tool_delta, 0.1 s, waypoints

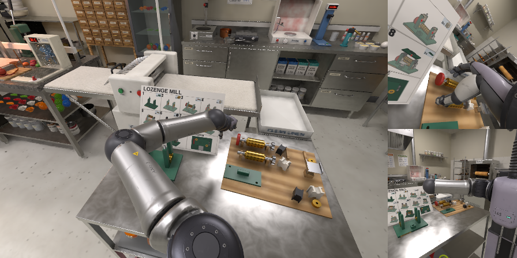R 141 499 578, 8 97 21, 67 -21 71, 64, tips 12 1 105, 20 78 105, 6 77 105, -8 34 55. Base. Head -78 40. Camera 664, 0 64 76, 100 0 0

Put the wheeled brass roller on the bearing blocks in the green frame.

R473538522503499487501t500500500i500500500m500500500r500500500 B500500500
